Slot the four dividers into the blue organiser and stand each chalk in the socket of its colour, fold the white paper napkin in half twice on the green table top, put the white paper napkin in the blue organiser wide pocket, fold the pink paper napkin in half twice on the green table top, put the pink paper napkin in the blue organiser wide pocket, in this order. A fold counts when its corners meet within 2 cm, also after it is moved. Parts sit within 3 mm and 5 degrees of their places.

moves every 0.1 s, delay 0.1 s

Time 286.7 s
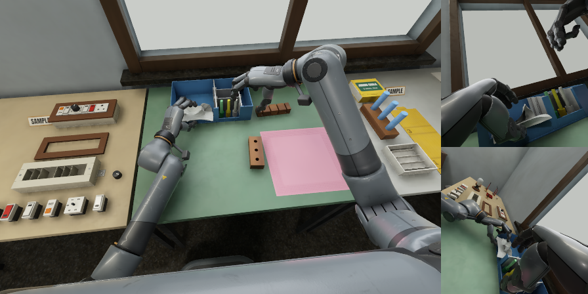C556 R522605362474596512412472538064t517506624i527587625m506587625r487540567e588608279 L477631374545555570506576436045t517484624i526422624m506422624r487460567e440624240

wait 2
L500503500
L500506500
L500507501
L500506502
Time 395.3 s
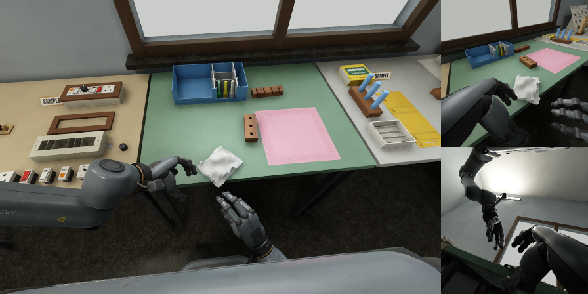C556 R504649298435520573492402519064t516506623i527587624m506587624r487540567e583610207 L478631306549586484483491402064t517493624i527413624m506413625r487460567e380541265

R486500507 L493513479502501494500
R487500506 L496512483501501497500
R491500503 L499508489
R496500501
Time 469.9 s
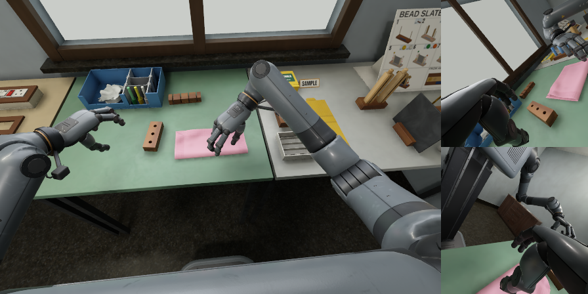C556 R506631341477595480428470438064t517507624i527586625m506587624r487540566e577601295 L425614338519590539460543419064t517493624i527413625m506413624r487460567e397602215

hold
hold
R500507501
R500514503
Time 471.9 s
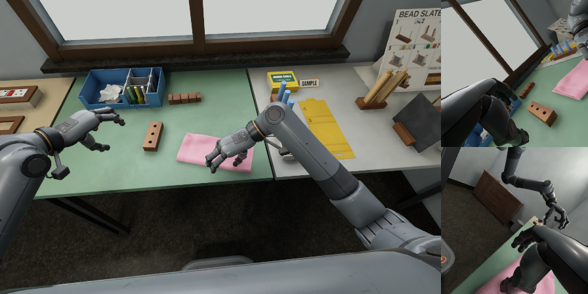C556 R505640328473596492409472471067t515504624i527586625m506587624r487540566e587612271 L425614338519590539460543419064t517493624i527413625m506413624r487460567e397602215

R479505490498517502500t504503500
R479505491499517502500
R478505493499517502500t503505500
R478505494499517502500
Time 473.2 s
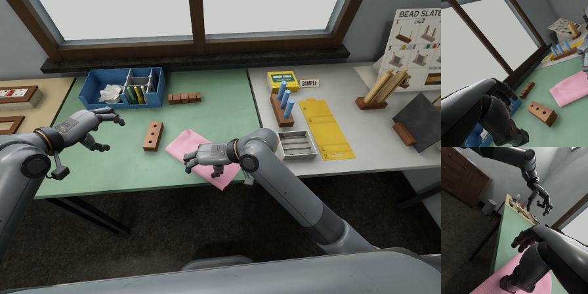C556 R488641324472596505405471515063t518508624i527586625m506587624r487540566e581619254 L425614338519590539460543419064t517493624i527413625m506413624r487460567e397602215

R483504498500508501500t500499500
R482504498499508501500
R484504498499508501500
R487504498500508501500
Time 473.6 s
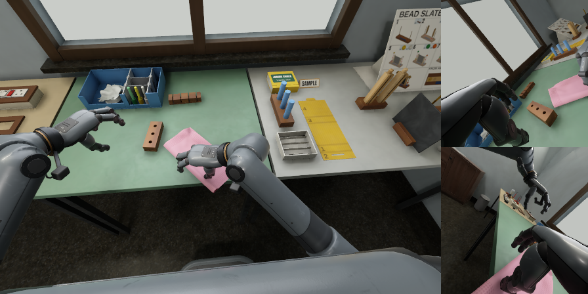C556 R481641323473596508408472526064t516507624i527586625m506587624r487540566e575621251 L425614338519590539460543419064t517493624i527413625m506413624r487460567e397602215

R491501498
R496497499
R498488501e496500500
R499479504500500502500e495500506
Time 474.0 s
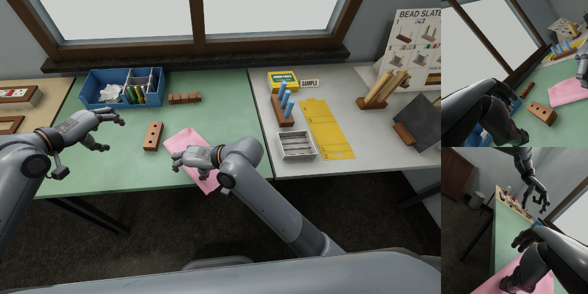C556 R479640322473596509409472531064t517507624i527586625m506587624r487540566e572623249 L425614338519590539460543419064t517493624i527413625m506413624r487460567e397602214

R494477516500497502500e493498523
R489481530501494502500t499500500e491496539
R486487541501491503500e488492547
R485494545500491504500
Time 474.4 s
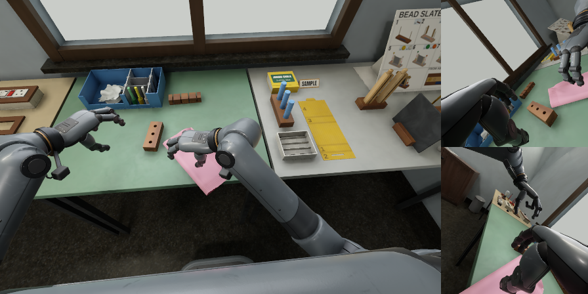C556 R475632331470595509408469525064t517507624i527586625m506587624r487540566e568622258 L425614338519590539460543419064t517493624i527413625m506413624r487460567e397602215

R484496545500491504500
R484496544501491504500e495478552
R485496542501491504500e495475549
R488499540501492503500
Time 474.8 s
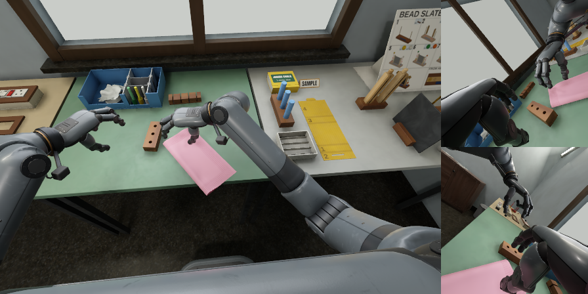C556 R468629351464593504408464512064t517507624i527586625m506587624r487540566e564615280 L425614338519590539460543419064t517493624i527413625m506413624r487460567e397602214

R489504533501494503500
R491509524501495502500e489483522
R495513513e498487515
R500514506e502494507
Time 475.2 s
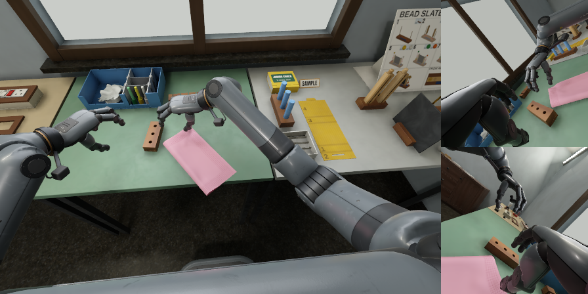C556 R464632363460592501408460503064t517507624i527586625m506587624r487540566e558606293 L425614338519590539460543419064t517493624i527413625m506413624r487460567e397602214

R501510501
hold
hold
R500500500
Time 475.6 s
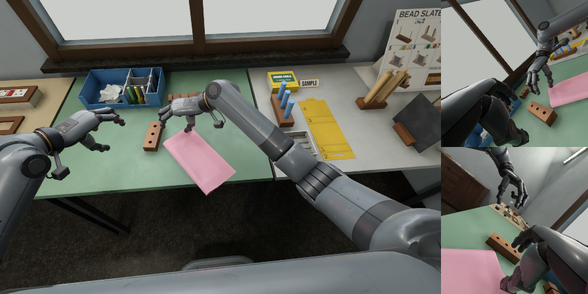C556 R464635364460592501408460503064t517507624i527586625m506587624r487540566e558604295 L425614338519590539460543419064t517493624i527413625m506413624r487460567e397602214

R500501500
R500506500
R500510500
R500511500
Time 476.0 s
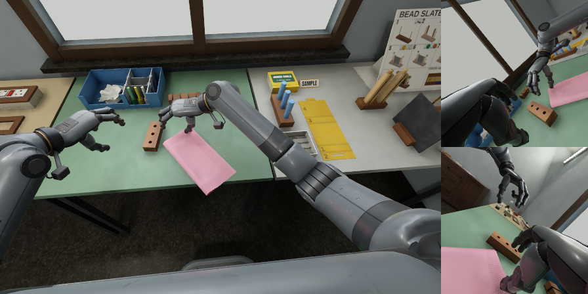C556 R463637364460592501408460504064t517507624i527586625m506587624r487540566e558605295 L425614338519590539460543419064t517493624i527413625m506413624r487460567e397602214

R500510500
R500508500
R502506501
R508504504500504500500
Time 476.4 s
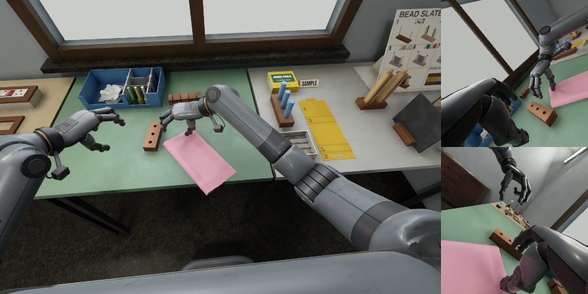C556 R463640364460592501408460503063t517507624i527586625m506587624r487540566e557605295 L425614338519590539460543419064t517493624i527413625m506413624r487460567e397602215

R514504507500508500500
R519504509500510500500t500497500
R522503509500512500500t500494500
R524503508500512500500t499493500
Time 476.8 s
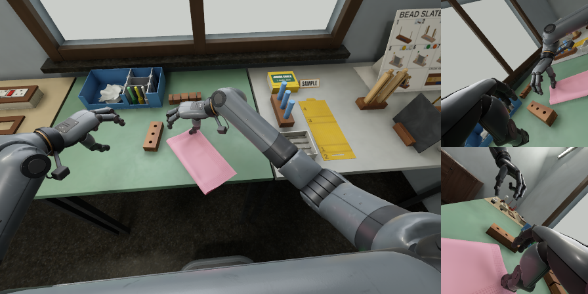C556 R469640367461592506409460514059t517511624i527586625m506587624r487540566e561607292 L425614338519590539460543419064t517493624i527413625m506413624r487460567e397602215

R524503507500512501500t499492500
R524503506500513500500t499492499
R524503504500513500500t499491499
R525503503500512500500t499491499
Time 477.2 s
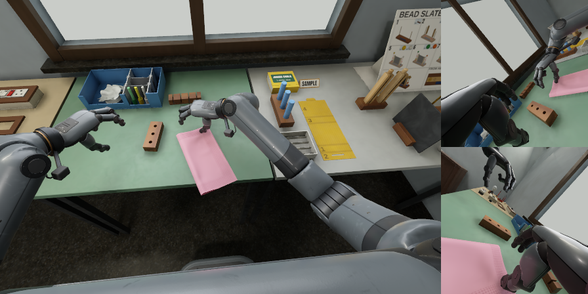C556 R479640370463592513413460530061t517509624i527586625m506587624r487540566e567611286 L425614338519590539460543419064t517493624i527413625m506413624r487460567e397602215

R526503502500512500500t499491500 L502501500
R525503501500513500500 L513505499501497500500
R524504499500512500500 L527510497503492499500
R521504498500511500500 L540513496505488498500
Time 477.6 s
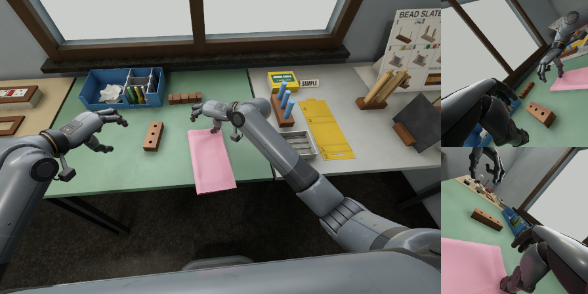C556 R489640371465592520420460545064t517507624i527586625m506587624r487540566e572614278 L428615337518590540463544419064t517493624i527413625m506413624r487460567e399603214

R518504498500509500500 L547515495505486498500
R511502499t499492499 L550516494506485498500e583531482
R505498500 L549516491507485498500e588518476
R502487500499500500500 L547516485509487496500e586500465
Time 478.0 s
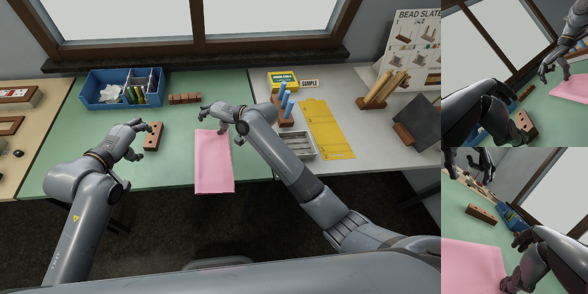C556 R494640370468592523425460553066t517504623i527586625m506587624r487540566e573617272 L447621335513585551482553417064t517493624i527413625m506413624r487460567e425617208

R500476498497498499500t499497500 L544515477511489494500e581482456
R499475491492492496500t500504500 L537514468514492492500e564468451
R499483484486486493500t501506501 L532513461516495490500
R499492482483483492500t501506500 L528513458517500489500
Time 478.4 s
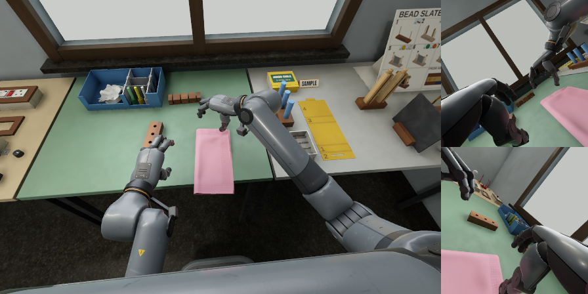C556 R494631367470594513420467550069t516502623i527586625m506587624r487540566e574615276 L464626325512573567501568426064t517493624i527413625m506413624r487460567e459611191

R498498481481483492500 L527514457517504488500
R498501481481483492500t500502500 L525514457516507487500
R498502480481482492500 L525516457517510487500e454493485
R498502481482483492500 L523522464519514490500
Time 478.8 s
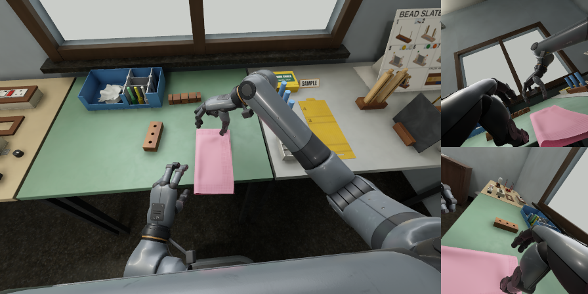C556 R494630358482596481407489534064t517506623i527586625m506587624r487540566e575607288 L477630308528551582511583445064t517493624i527413625m506413624r487460567e460598175

R498502482483484492500 L517528473520516494500
R498503484484485493500 L510530486519516498500
R498503486486487494500 L504529497517515501500
R499501489489490495500 L501525503514513503500
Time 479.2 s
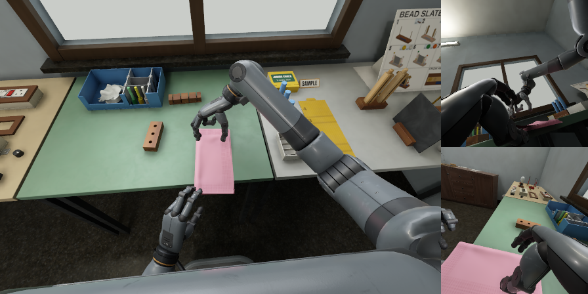C556 R495631350499590456401505512064t517507623i527586625m506587624r487540566e570601297 L487640298549524584508594468064t517493624i527413625m506413624r487460567e440604181

R499501491492493497500 L500519503511511502500
R500500495496496498500 L499511502506506501500
hold
hold
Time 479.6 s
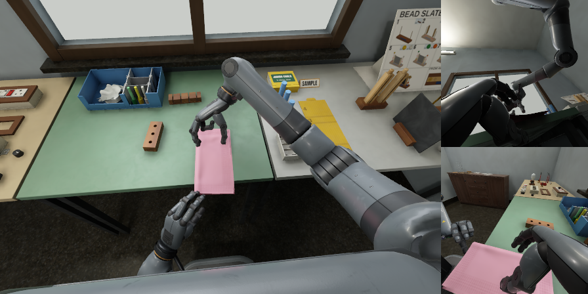C556 R494631346508585447401510502064t517507623i527586625m506587624r487540566e566598301 L487646298559514580503598480064t517493624i527413625m506413624r487460567e431612194

hold
R501507499500501500500 L504500513500502501500t500497500i500503500m500503500
R502513498500502500500 L508500526500504501500t500492500i499508500m500508500
R503517498500502500500 L508499529500504500500t500488500i499512500m500512500
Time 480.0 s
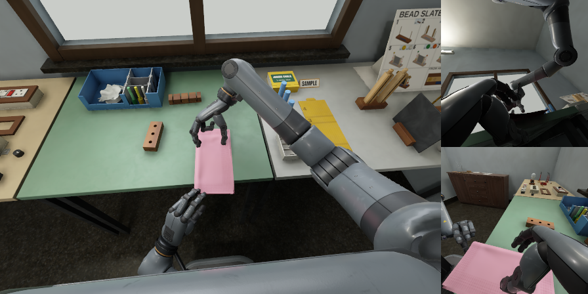C556 R495633346507585447401510503064t517507623i527586625m506587624r487540566e565598301 L488646302560514579502598481061t517492624i527414625m506414624r487460567e431613196

R502516499 L506500522t500489500i499512500m500512500
R501514499 L504499512500501500500t500490500i499512500m500512500
R500511499 Lt500491500i499512500m500511500
R500509499 L500499500t500490500i499512500m500511500
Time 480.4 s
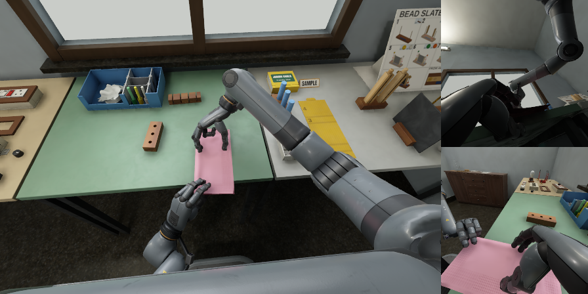C556 R495639345507585447401510504064t517507623i527586625m506587624r487540566e566600299 L491646310563514577501598480033t517479624i526429625m506429624r487460567e431617203

R500507500 L499498500t500490500i499511500m500512500
R500505500 Lt500489500i499506500m500505500
R500505500 L500499500t500496500i500504500m500505500
Rm500501501 L500499500t500495500m500502500
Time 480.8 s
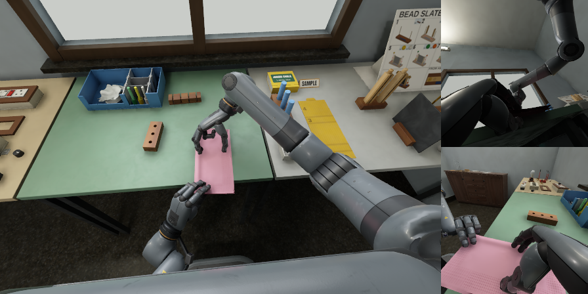C556 R495641345506585448401510504063t517507623i527586625m506586624r487540566e565601299 L490646310563515577501598480010t517467624i525441625m506440624r487460567e431617203

L500499500t501497498i500504499m500503499r500500499
L500499500t500498500i500500499m500501500r500501500
Rm500503502 Lr500500501
L500499501t500501500i500499500
